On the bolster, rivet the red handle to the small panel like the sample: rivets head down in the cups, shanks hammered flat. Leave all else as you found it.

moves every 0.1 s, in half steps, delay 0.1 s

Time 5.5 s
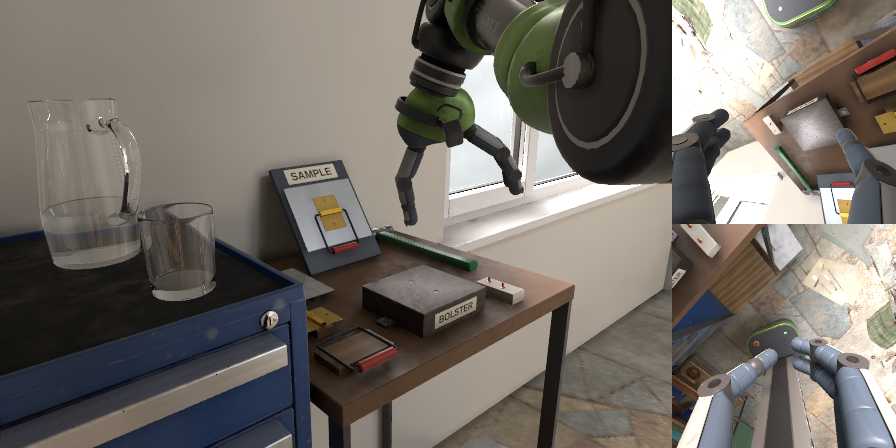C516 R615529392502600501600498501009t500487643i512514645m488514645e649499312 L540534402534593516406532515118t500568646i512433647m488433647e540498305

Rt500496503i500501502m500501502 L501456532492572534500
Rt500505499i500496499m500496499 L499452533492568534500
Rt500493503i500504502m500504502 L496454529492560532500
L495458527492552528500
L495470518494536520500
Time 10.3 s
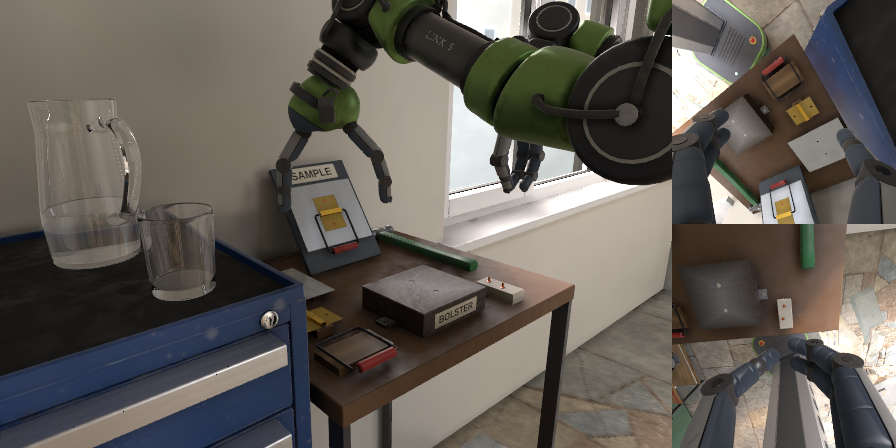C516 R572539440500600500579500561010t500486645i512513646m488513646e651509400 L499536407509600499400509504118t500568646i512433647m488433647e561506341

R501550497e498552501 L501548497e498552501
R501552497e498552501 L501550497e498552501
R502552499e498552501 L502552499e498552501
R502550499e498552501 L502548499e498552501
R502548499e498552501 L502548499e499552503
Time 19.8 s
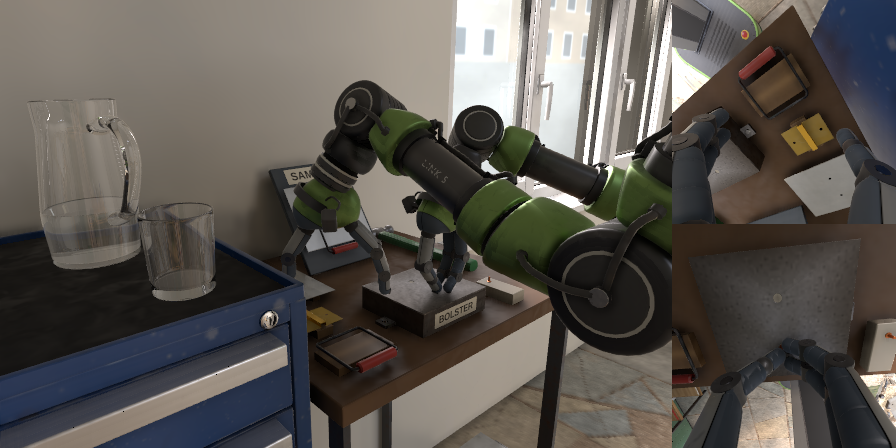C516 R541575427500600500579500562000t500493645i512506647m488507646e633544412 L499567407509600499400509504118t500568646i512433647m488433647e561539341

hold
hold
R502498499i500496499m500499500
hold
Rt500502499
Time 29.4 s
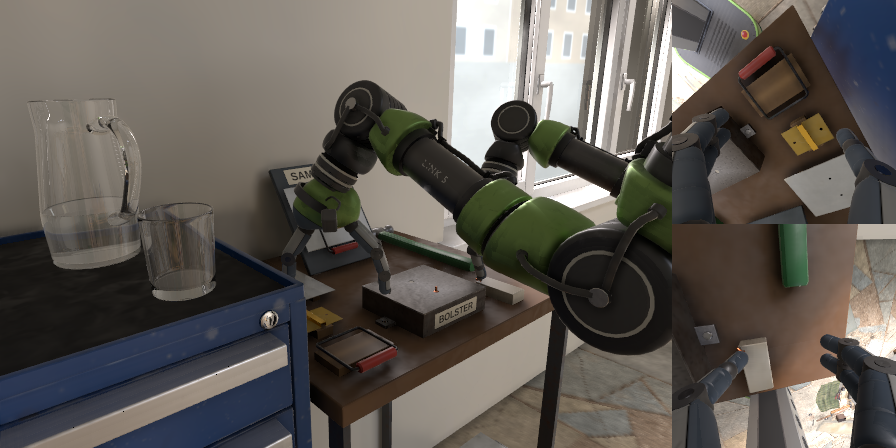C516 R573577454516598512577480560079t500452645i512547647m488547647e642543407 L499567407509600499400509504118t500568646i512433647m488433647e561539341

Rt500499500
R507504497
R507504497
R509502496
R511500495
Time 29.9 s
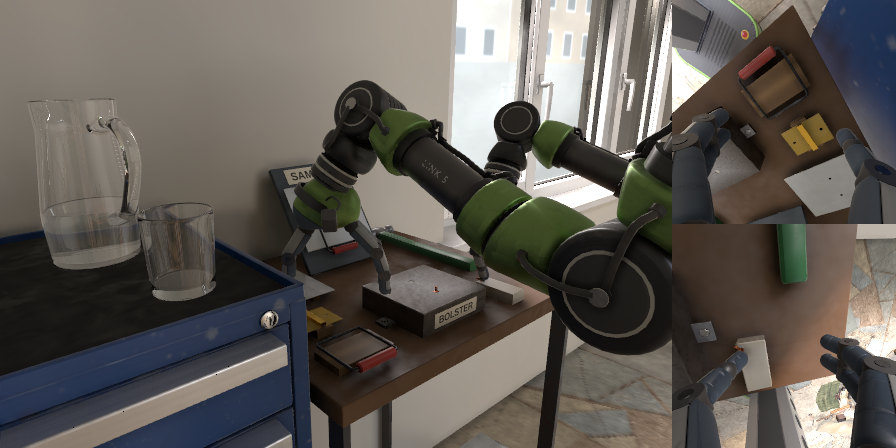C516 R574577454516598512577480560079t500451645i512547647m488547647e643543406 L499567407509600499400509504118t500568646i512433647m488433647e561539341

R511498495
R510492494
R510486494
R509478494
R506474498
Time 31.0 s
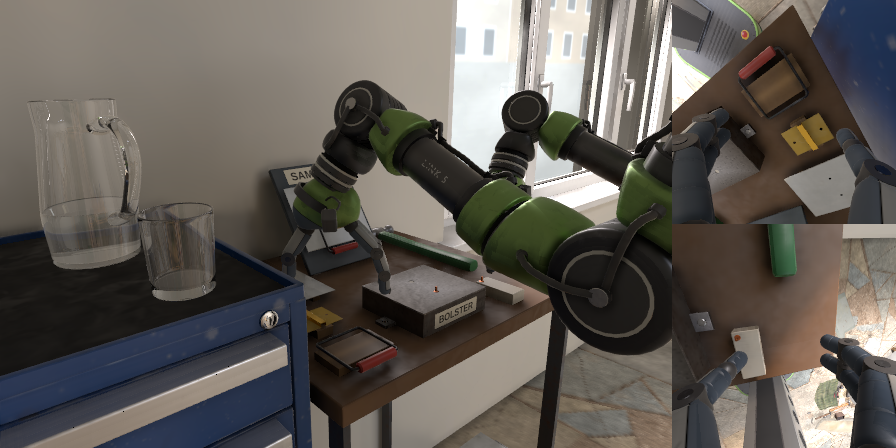C516 R576573453517598513577479560079t500451645i512547647m488547647e644543405 L499567407509600499400509504118t500568646i512433647m488433647e561539341

R478498488490500513500t500512500i500489500m500488500
R469498482486500519500t500512500i500489500m500488500
R466500481483500522500t500512500i500488500m500488500
R466504481485500521500t500512500i500488500m500488500
R468510481487500516500t500512500i500487500m500488500
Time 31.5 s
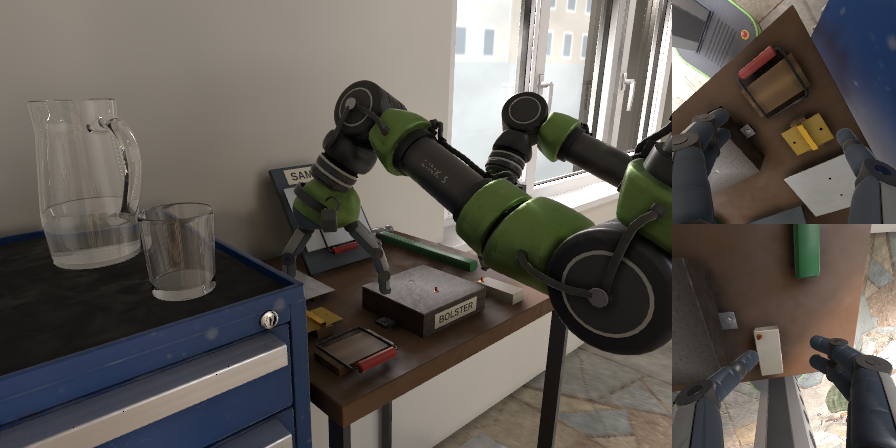C516 R571573450506600504579493561052t500465645i512534647m488534647e644543405 L499567407509600499400509504118t500568646i512433647m488433647e561539341

R473518481493500509500t500512500i500487500m500488500
R478524483t500512500i500487500m500488500
R487520488t500509500
Rt500508497i500493497m500493498
Rt500503500i500496499m500497500
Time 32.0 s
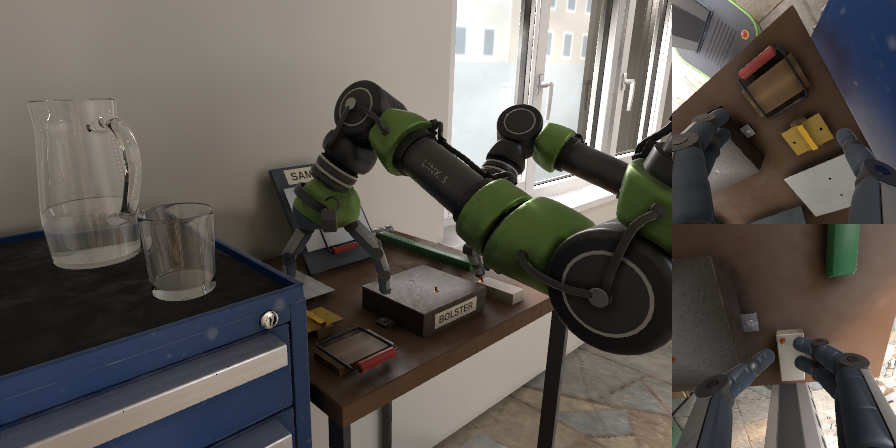C516 R565577447501600500579500562019t500482646i512517647m488518647e644543405 L499567407509600499400509504118t500568646i512433647m488433647e561539341

Rt500506498i500494498m500495498
Rt500516494i500487496m500487496
Rt500501500i500500501m500499500
R502500499t500508497i500494498m500493498
R502508499t500492504i500506503m500505503
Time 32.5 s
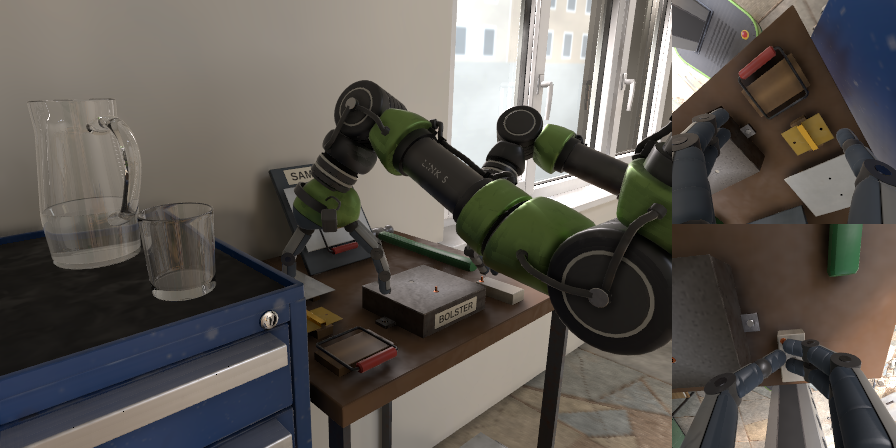C516 R565577446500600500579500562000t500492642i512509645m488509644e644543405 L499567407509600499400509504118t500568646i512433647m488433647e561539341

R502514499
R502518499
R500516500
hold
R501506497
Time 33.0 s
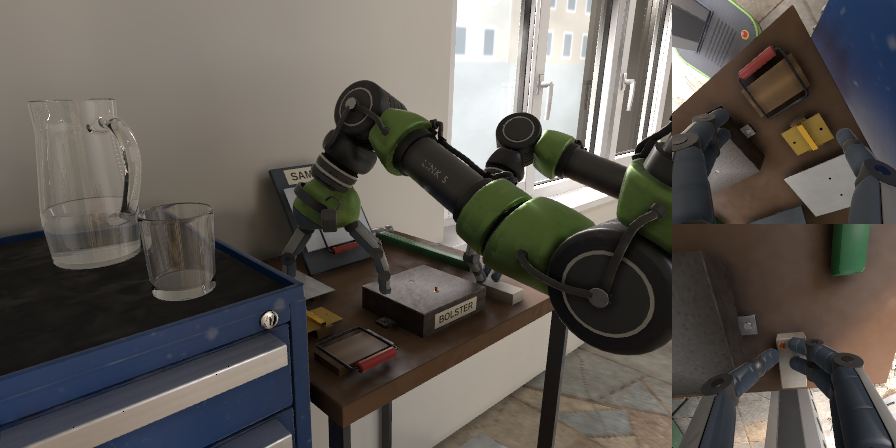C516 R565580447500600500579500562010t500486645i512513647m488513647e645543405 L499566407509600499400509504118t500568646i512433647m488433647e561539341

hold
R501500497
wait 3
Rt500502500i500497500m500498500
Rt500504500i500495500m500495500
hold
Rt500504500i500495500m500495500
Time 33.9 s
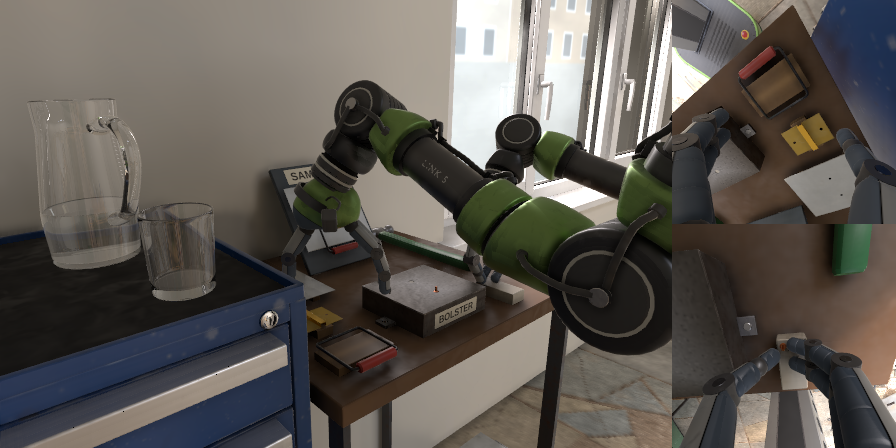C516 R565580447501600500579499562006t500488645i512511647m488511647e645543405 L499567407509600499400509504118t500568646i512433647m488433647e561539341

Rt500504500i500495500m500495500
Rt500504500i500495500m500495500
Rt500501500i500499500m500499500
Rt500503498i500497498m500497498
Rt500503498i500497498
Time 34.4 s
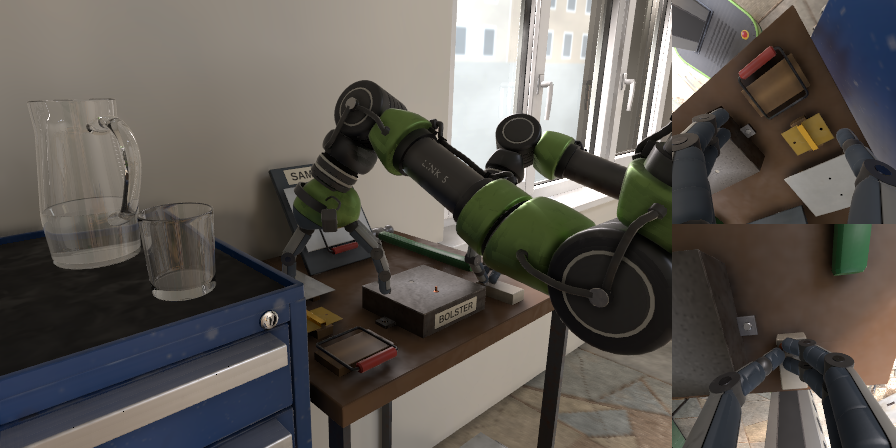C516 R565580447500600500579500562000t500492645i512507647m488505647e645543405 L499566407509600499400509504118t500568646i512433647m488433647e561539341

Rt500504499i500496499m500497499
Ri500496499
R502498499
Rt500503499
R502492499
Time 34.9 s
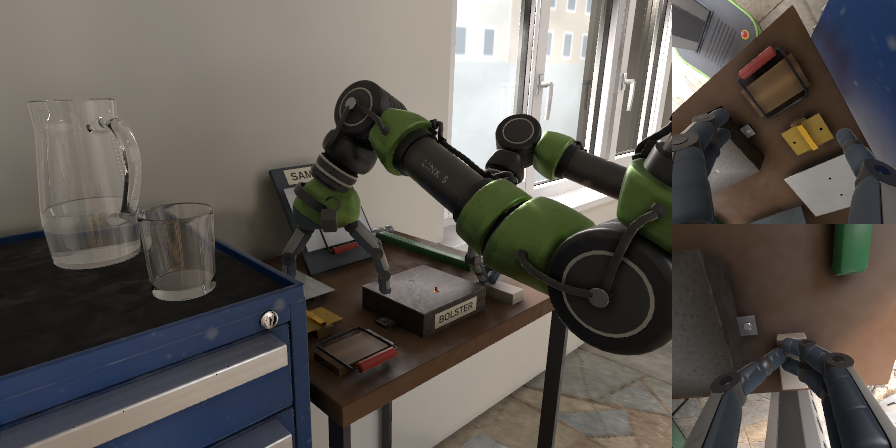C516 R565580447500600500579500562000t500493645i512506647m488504646e645543405 L499566407509600499400509504118t500568646i512433647m488433647e561539341

R501476497
R492460497
R473448492
R450450488t500502499
R430466483
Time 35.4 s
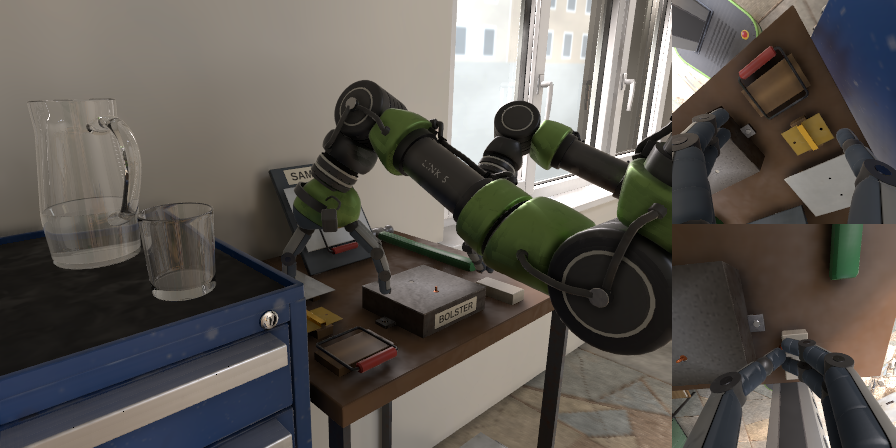C516 R563574446500600500579500562000t500493645i512506647m488504646e643543406 L499566407509600499400509504118t500568646i512433647m488433647e561539341

R414484481
R407496479
R407502478i500497499
R411506473
R421512472
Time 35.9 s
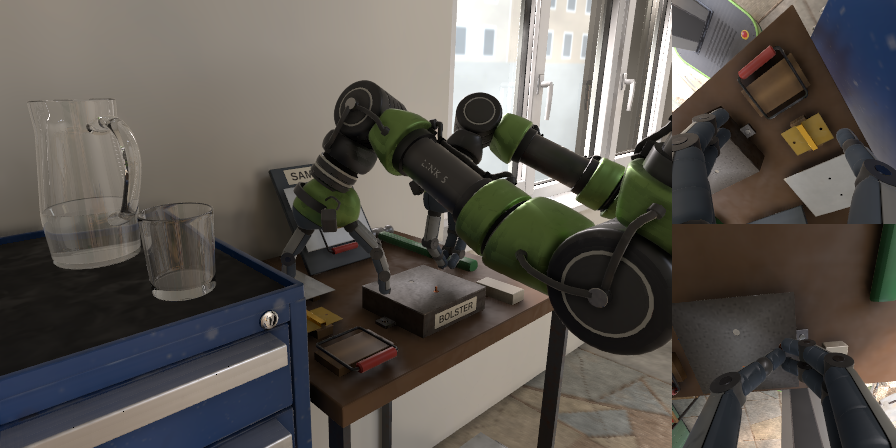C516 R544571442501600500579499562000t500493645i512506647m488504646e631543414 L499567407509600499400509504118t500568646i512433647m488433647e561539341

R439516473
R459516478
R479512487
hold
hold
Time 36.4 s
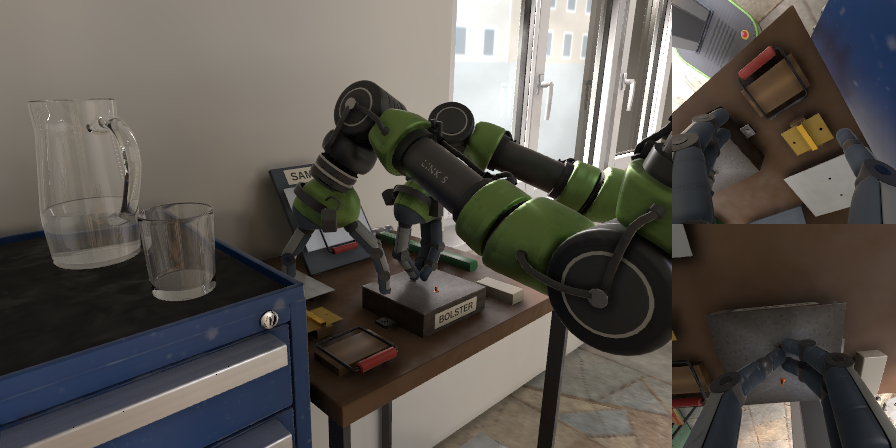C516 R533575438501600500579499562000t500493645i512506647m488504646e624543416 L499567407509600499400509504118t500568646i512433647m488433647e561539341

hold
R501500497
R498500496
R496502495
hold
hold
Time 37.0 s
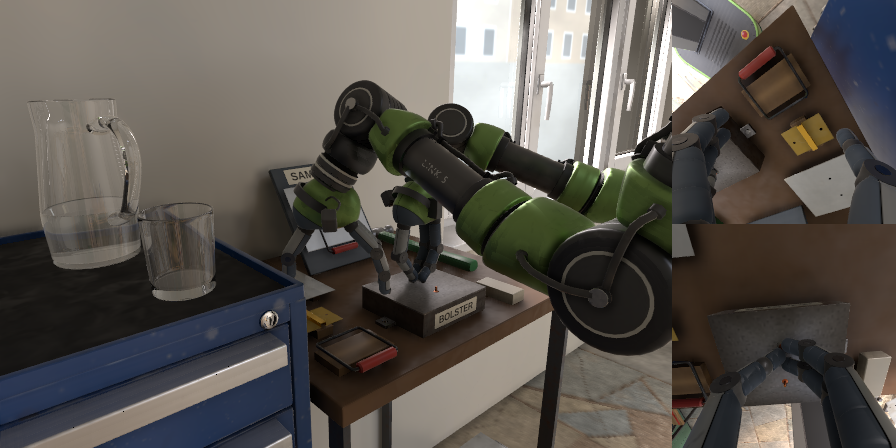C516 R533575437500600500579500562000t500493645i512506647m488504646e623543416 L499567407509600499400509504118t500568646i512433647m488433647e561539341

hold
hold
Rt500501500i500498500m500499500
Rt500499500i500499500m500499500
Rt500498500i500502500m500502500
Rt500497500i500503500m500503500
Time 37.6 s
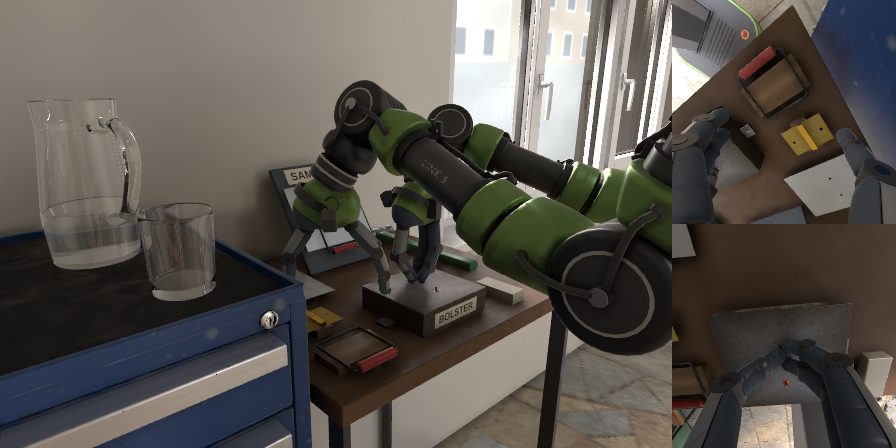C516 R533575437500600500579500562000t500492645i512506647m488504646e623543416 L499567407509600499400509504118t500568646i512433647m488433647e561539341

Rt500496500i500505500m500505500
Rt500494500i500506500m500508500
Rt500496500
hold
Rt500499500m500503501
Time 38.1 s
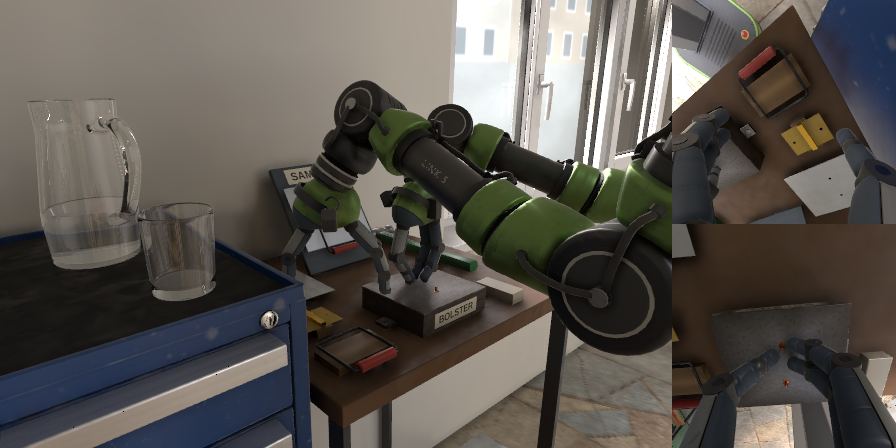C516 R533575437500600500579500562008t500486645i512513647m488511646e623543416 L499567407509600499400509504118t500568646i512433647m488433647e561539341

hold
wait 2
R499490498t500492500i500508499m500508500 L492500507
R495480498t500483500i500516500m500516500 L484500513500498500500
R493474499t500476500i500524500m500524500 L476500521
R489472500t500473500i500528500m500528500 L472500522
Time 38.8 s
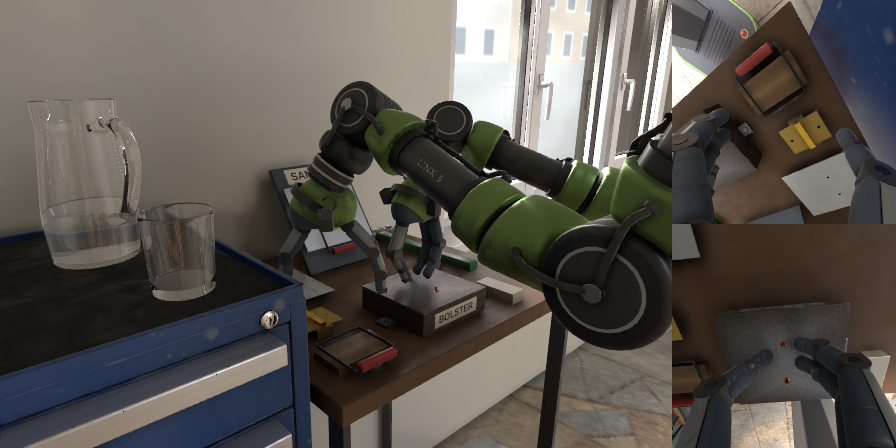C516 R532573437500600500579500562029t500476646i512522647m488522647e623542417 L498567408509600499400509503118t500568646i512433647m488433647e560538342

R479476502499500503500t500472500i500529500m500529500 L469500525501498497500
R467482505t500472500i500529500m500529500 L466500527501496497500
R457486507497502503500t500477500i500524499m500524499 L463500530
R453490506497502503500t500483499i500517499m500517499 L461502531500496500500
R448490506 L461502531500496500500
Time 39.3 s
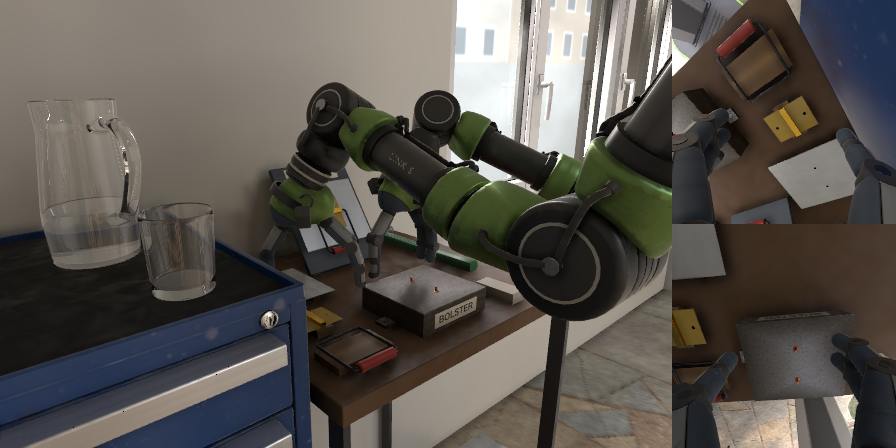C516 R526569438499600499579501561109t500437646i512562647m488562647e617541419 L490567414510599500401510501118t500568646i512433647m488433647e554535348

R446494505497500503500 L459502532499496498500
R444496506 L460500534
R445498507498500505500 L460500534501498497500
R445498507498500505500 L462504533502496499500
R445498507 L461506531
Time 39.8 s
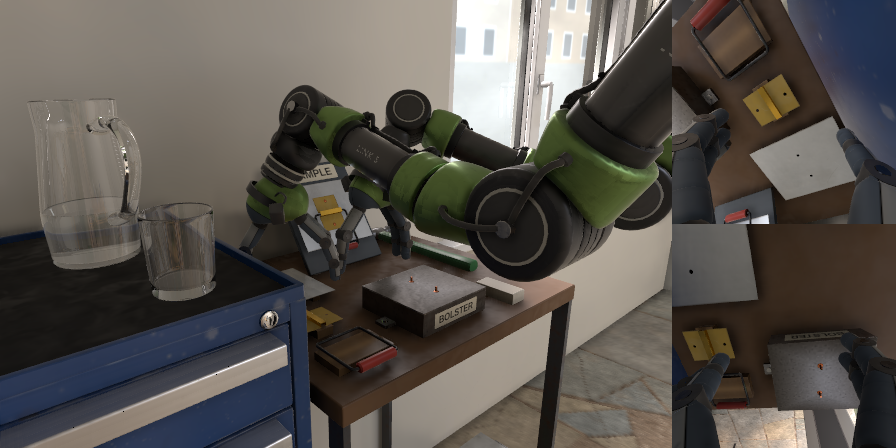C516 R514569440497600497579504561121t500430645i512568647m488568647e608538422 L481568421512599499401512499118t500568646i512433647m488433647e547529356

R445498507497500503500 L463512532
R442496506498500505500 L466514533502498499500
R441496503t500493499 L471518534502496499500
R440494501496498506500t500489497 L474522532
R439492499496498506500t500484496 L483524528m500497499
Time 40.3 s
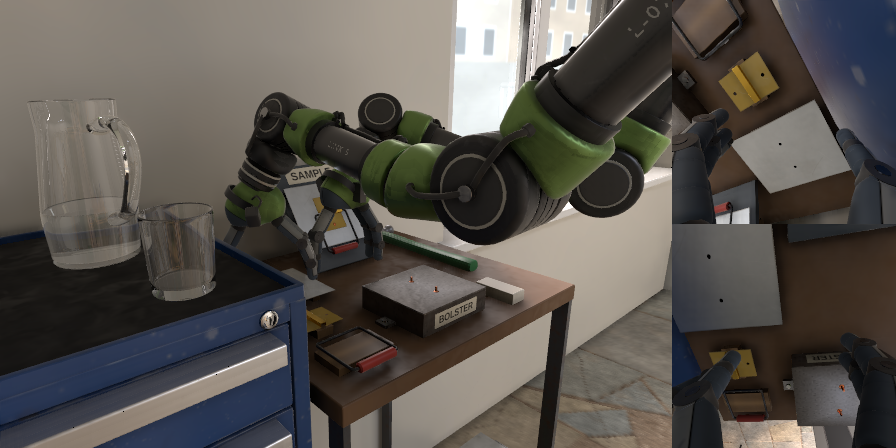C516 R502569443495600496580506560107t500444649i512568647m488568647e598534425 L473571427514599500401514498116t500568646i512433647m488435647e540523362

R438488497t500478493 L491528525
R438488495497496508500t500473492 L498530522m500492498
R440494496497496508500t500470490 L500528522m500490498
R441500498497496508500t500470489 L506522519m500491497
R442504502t500475488 Lm500494498
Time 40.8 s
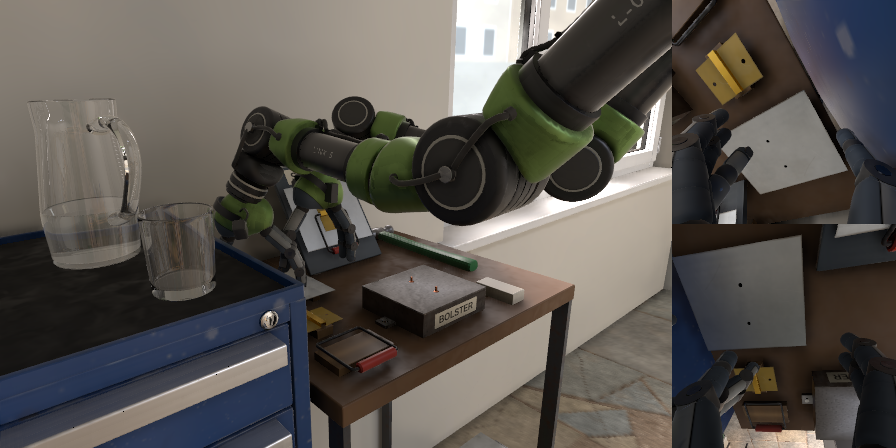C516 R490570445493600494580510559117t500434648i512568647m488568647e589529429 L469575431515599502401515499118t500568646i512433647m488432647e536519365

R448508504500496504500t500481490 Lm500496498
R454512508 Lm500498499
R466516512t500496497
R476520516t500503501 Lm500501500
R483524518t500513507 Lm500503501
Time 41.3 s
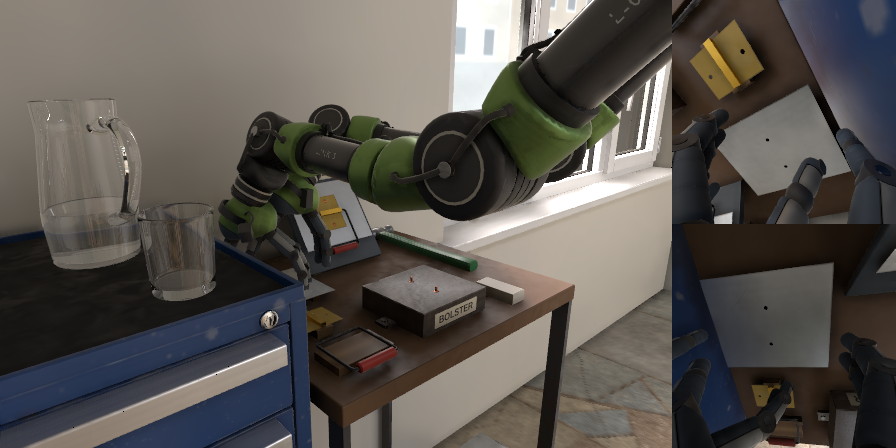C516 R480573447491599492579512560126t500413637i512568647m488568647e581522432 L469577433513599501401513497120t500568646i512433647m488428645e536518366

R487522516t500515507 Lm500504501
R492514512t500513506
hold
hold
hold
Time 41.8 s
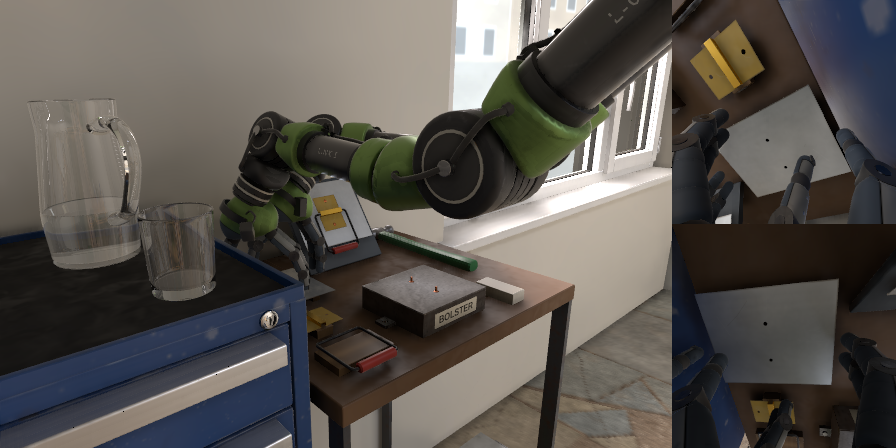C516 R477577450490599493579512560122t500429645i512568647m488568647e577519434 L470577433513599500401513497118t500568646i512433647m488432646e536518367

hold
hold
hold
R503498497 L501496497
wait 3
R502508499 L502508499
R501518502 L503518501
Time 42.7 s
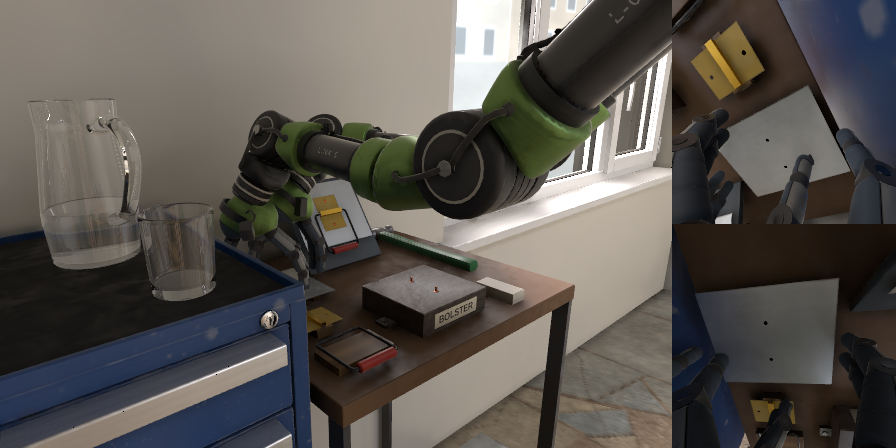C516 R477577450490599493579512560122t500430645i512568647m488568647e578519434 L469577432513599500401513497118t500568646i512433647m488432646e536518367

R501524502 L503526501500498500500
R503526501 L503526501
R502520499 L502520499
R502514499 L502514499500500500500
R498506496 L504508500
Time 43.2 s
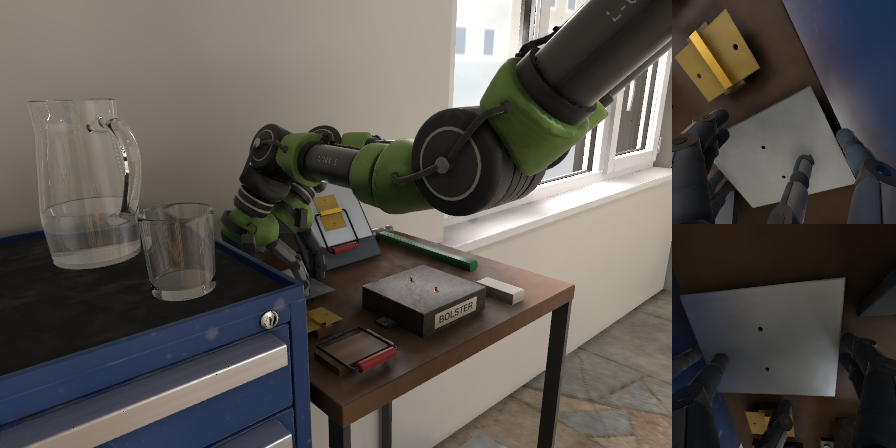C516 R477582451490599493579512560122t500430645i512568647m488568647e577519434 L470582433513599500401513496118t500568646i512433647m488432646e536517367

R498502494 L507502501
R495500493 L508500503
R495498493 L509498505
R495498493 L509498505
R495498493 L510498504t500498500
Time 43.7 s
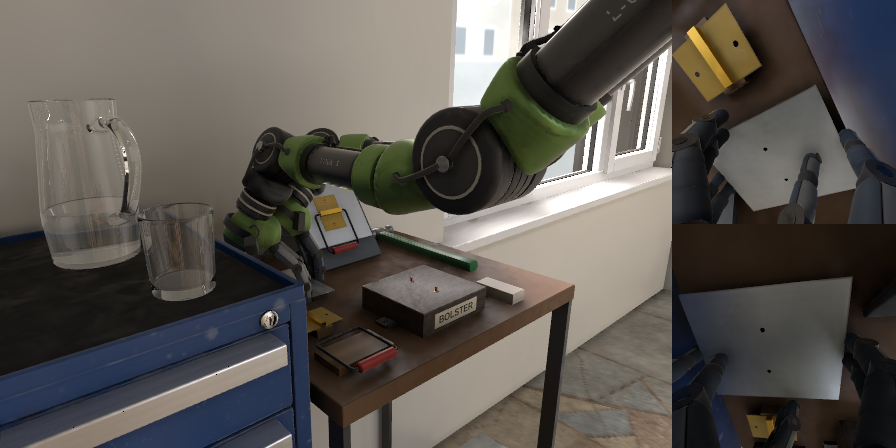C516 R476583450491599493579512560124t500430645i512571646m488571646e576518434 L470583434513599500401513496121t500571645i512433647m488432646e536517368

R497498493i500496501m500497501
Rm500495502 L508498503t500495501
Ri500493502m500494502
Rm500493502 Lt500492503
Ri500491503m500491503
Ri500490503 Lt500491503
R500488496i500489503m500490503 L506488500t500490503
R501474493m500489503 L508474499t500489503
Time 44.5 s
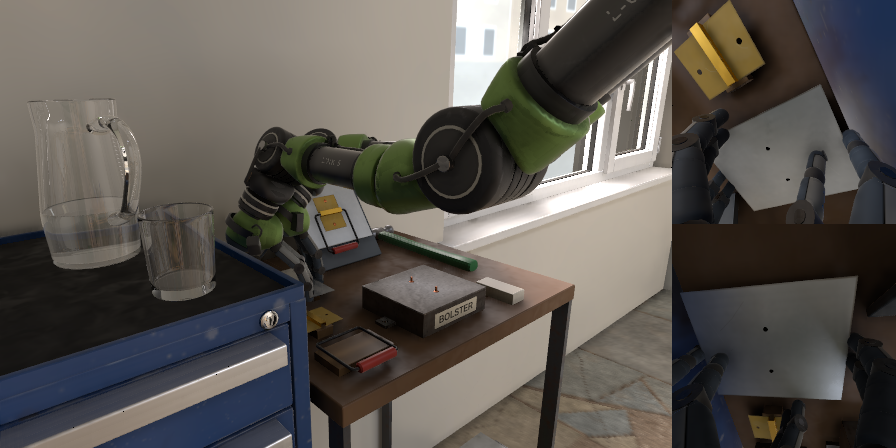C516 R476583449491599493579512560126t500430645i512573645m488573645e575518434 L471583434513599500401513495123t500573644i512433647m488432646e537517368

R508454488i500488504m500489503 L515454494t500488504
R520434481i500488504m500489503 L528436489
R543428472i500488504m500488503 L550432480t500488504
R567440462i500487504 L577444471t500488503
R588460456m500487503 L598464464t500488503
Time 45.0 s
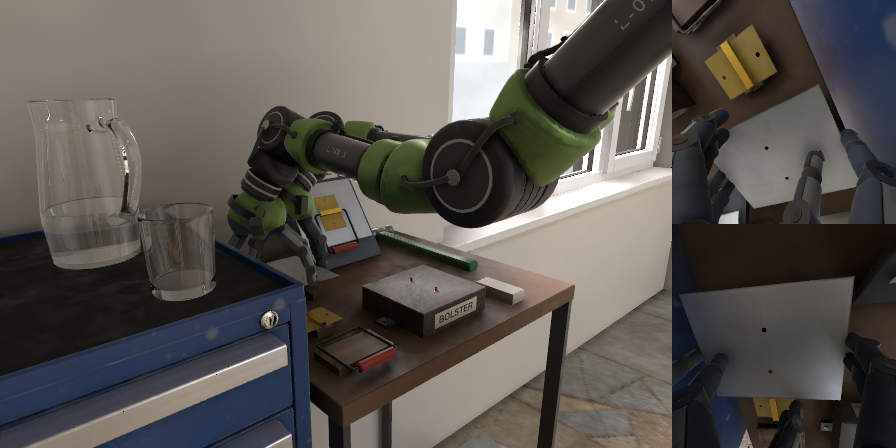C516 R479574448491599493579512560125t500430645i512571646m488571646e580522432 L474574432512599500401512494121t500571645i512433647m488432646e539521365

R600476453i500487503 L610480464t500488503
R606486457i500486503 L616488466t500487503
R608492463m500487504 L620494471
R609494466i500486503 L619496475
R610496473498498501500i500485504m500486504 L622498481t500487503
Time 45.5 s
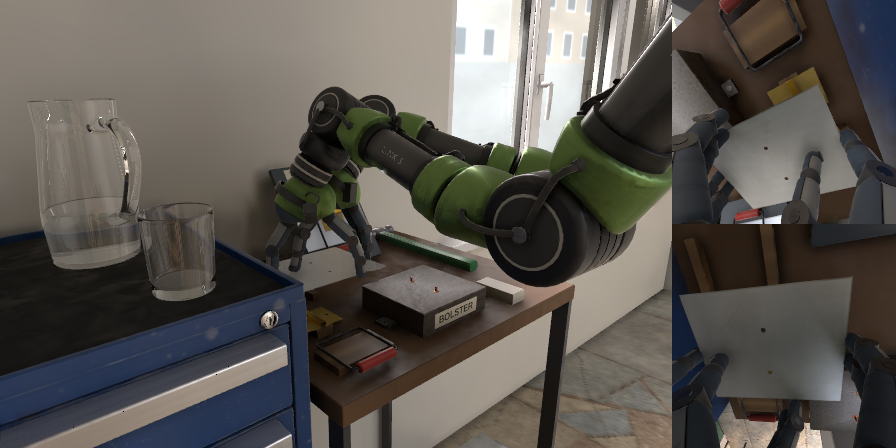C516 R500569440490599493579512560124t500430645i512570646m488570646e598534425 L494569424512599501401512494120t500570645i512433647m488432646e553532355

R611498474 L623500484t500487503
R612498478 L624500486t500486503
R608500480i500485504m500485504 L621502490
R605506483i500484504 L618508493501502497500
R590514487 L602516497
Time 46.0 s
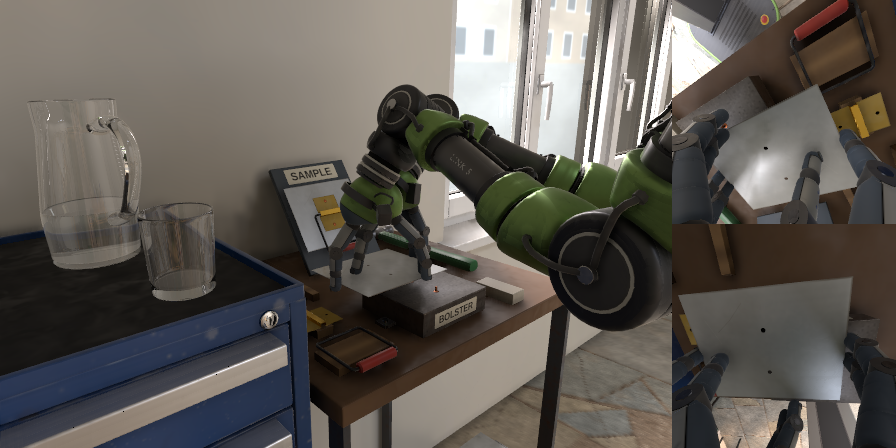C516 R524569436490599493579512561123t500430645i512570646m488570646e619542418 L519569420512599500401512494119t500569645i512433647m488432646e565538346

R569520494 L581522504
R542518498i500484504m500484504 L554520506t500485504
R520512496 L531514507
R505504496i500483503
L510500504
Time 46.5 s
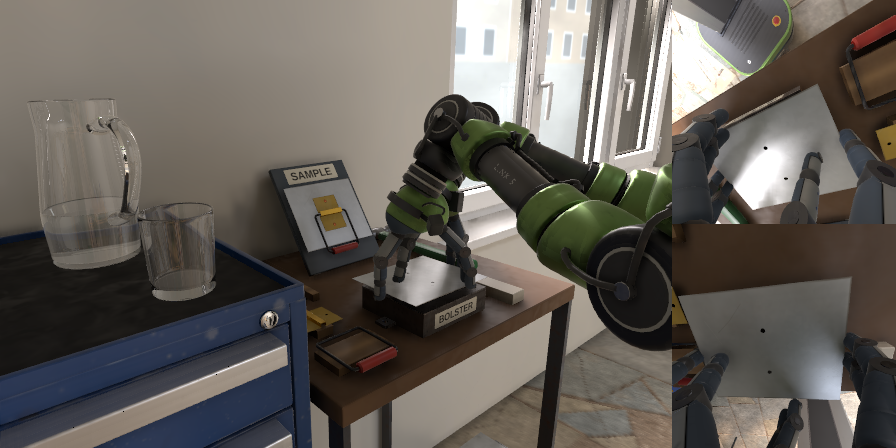C516 R538573435491599493579512561123t500430645i512570646m488570647e632543413 L533573419512599500401512493120t500569645i512433647m488432646e570540342

Rm500484503
Lt500484504
Ri500484504m500484503
R498498494 L511498506
R500498496 L514500507t500483504
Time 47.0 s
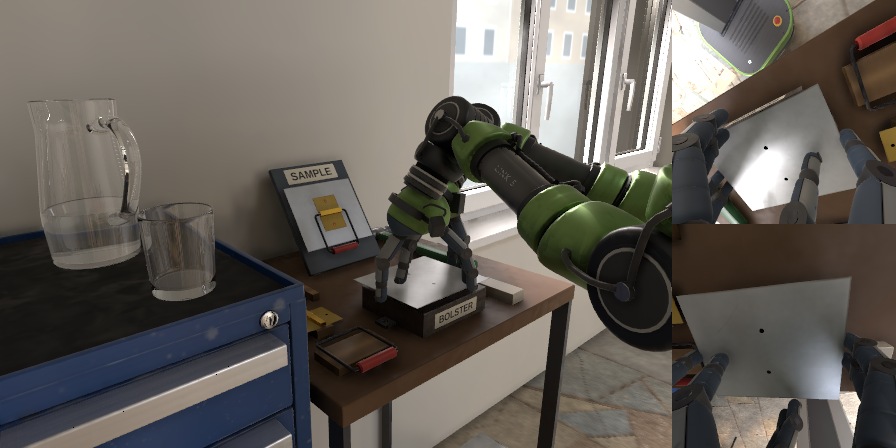C516 R539573436491599493579511561122t500430645i512569646m488569647e632543413 L533573419512599500401512493120t500570645i512433647m488432646e570540342

R503500497 L516502507
R500500496499498503500
L513500505t500483504
Lt500483504
hold
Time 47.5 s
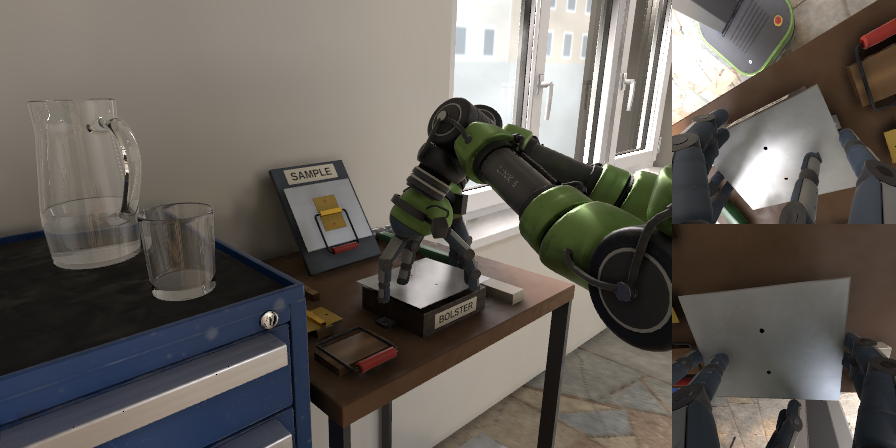C516 R540574436491599493578512561122t500430645i512569647m488569646e633544413 L534573420512599500401512493120t500569645i512433647m488432646e571540342

R495496493 L509498505t500482504
hold
Ri500483504
hold
R495496493 L507498506
hold
Lt500482504
R496498495
L509500505502506499500
R495502493m500483504 L509502505t500482503
